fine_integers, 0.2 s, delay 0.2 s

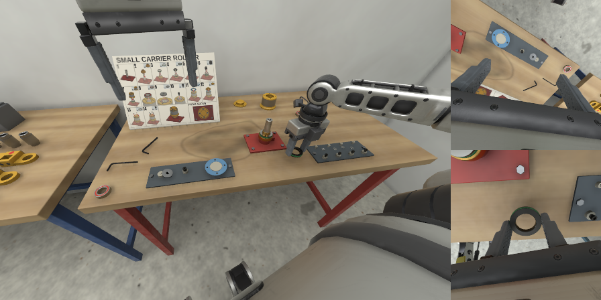R 335 -423 57, 0 0 -100, -13 -99 0, 49. L 400 -53 321, 0 0 -100, 0 100 0, 110. Base. Camera 113 -37 421, 64 -32 -70, -45 -89 0
33494,-42312,5672,31329,-2110,-48,4880,40014,-5311,32055,15,-31415,8,11000,0,0,0

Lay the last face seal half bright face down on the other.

39917,-40686,13048,31329,-2115,-34,3881,40014,-5312,32059,11,-31416,18,11000,1,0,0
